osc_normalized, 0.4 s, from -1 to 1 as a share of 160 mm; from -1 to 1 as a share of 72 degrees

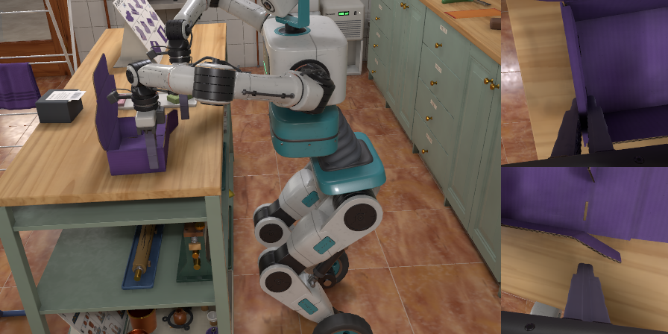R 398 -65 55, 0 21 -98, 2 -98 -21, 0. L 474 181 30, 1 0 -100, 2 -100 0, 9. Base. Camera 254 1517 762, -3 -87 -50, -100 6 -4

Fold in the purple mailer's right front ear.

[0.307, -0.141, -0.062, 0.000, 0.000, 0.000, 1.00, 0.000, 0.000, 0.000, 0.000, 0.000, 0.000, 1.00, 0.000, 0.000, 0.000]
